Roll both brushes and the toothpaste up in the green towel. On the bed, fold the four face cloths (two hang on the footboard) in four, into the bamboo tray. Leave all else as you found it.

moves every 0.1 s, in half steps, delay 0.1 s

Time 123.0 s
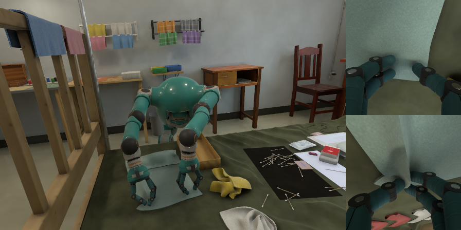C518 R465640412527587458595484527001t500494642i512515644m488509648e443584511 L510638428500600495592502539040t500530646i512473647m488473647e532576502

Lt500506500i500493500
hold
hold
hold
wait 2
L498504498e527506494
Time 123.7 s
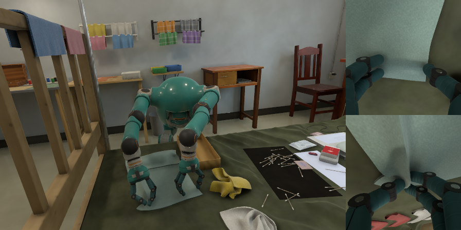C518 R465640412527587458595484527001t500494642i512515644m488509648e443584511 L510638428500600495592502539058t500538646i512463647m488463647e532576502

L498508498498500498500e551512487
L500510500495500497500e546514485
L498510502e527512494
L496508501498500498500
L498510500498500498500
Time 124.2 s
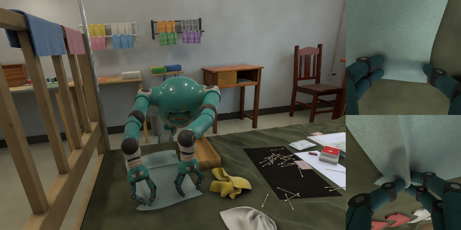C518 R465640412527587458595484527001t500494642i512515644m488509648e443584511 L510640428502600492592501539058t500538646i512464647m488463647e541578500

L498510500498500498500i500499500
Li500498500
hold
Lt500499500i500497501
hold
Lt500495500i500503501m500504500
Li500504501m500505500
Lt500495500i500504501
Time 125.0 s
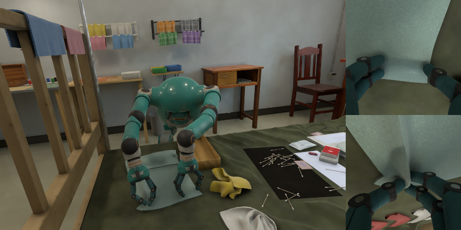C518 R465640412527587458595484527001t500494642i512515644m488509648e443584511 L509640428503600491592501539056t500538646i512465646m488464647e542579500

Lt500495500i500505500m500505500
Lt500495500i500505500m500505500
Lt500495500m500505500
Lt500495500i500505500m500505500
Lt500494500m500505500
Lt500494500m500506500
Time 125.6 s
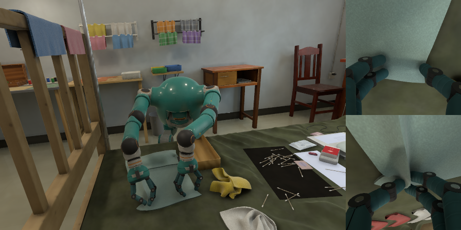C518 R465640412527587458595484527001t500494642i512515644m488509648e443584511 L509640428502600491592501539046t500532646i512467647m488471647e542579500

Lt500494500i500501500
Lt500494499m500506499
Lt500494499m500507499
Lt500494499i500501500
Lt500495500
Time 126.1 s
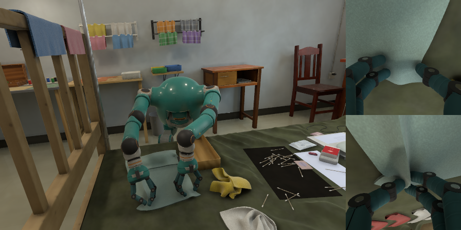C518 R465640412527587458595484527001t500494642i512515644m488509648e443584511 L509640428503600491592501539039t500526646i512466646m488473647e542579500

Lt500495500m500502499
Lt500495500
Lt500494499i500500501
Lt500494499m500501499
Lt500494499
Lt500494500m500501500
Lm500501500
